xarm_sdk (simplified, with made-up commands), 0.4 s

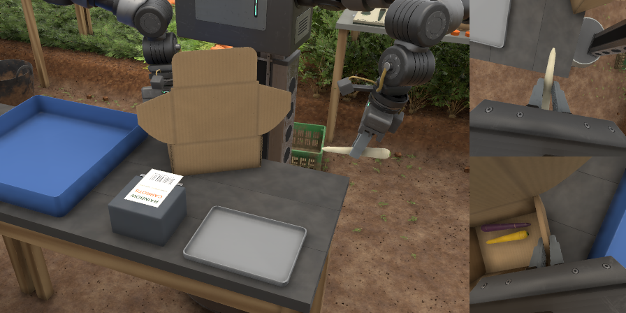R 441 -9 71, 29 23 -93, 62 -78 0, 9. L 409 440 143, -5 -30 -95, -99 -10 9, 17. Base. Camera 1280 588 671, -75 -37 -55, -45 89 1
right.set_servo_cartesian([440.5, -8.8, 71.3, -180.0, -22.0, 38.4])
right.set_gripper_position(73)
left.set_servo_cartesian([408.6, 440.2, 143.0, 174.8, -16.9, -82.7])
left.set_gripper_position(133)
base.move(0.0, 0.0, 0.0)

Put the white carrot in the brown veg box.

right.set_servo_cartesian([442.2, -1.4, 71.2, -179.9, -22.0, 35.2])
right.set_gripper_position(50)
left.set_servo_cartesian([408.6, 440.2, 143.1, 174.8, -16.9, -82.7])
left.set_gripper_position(102)
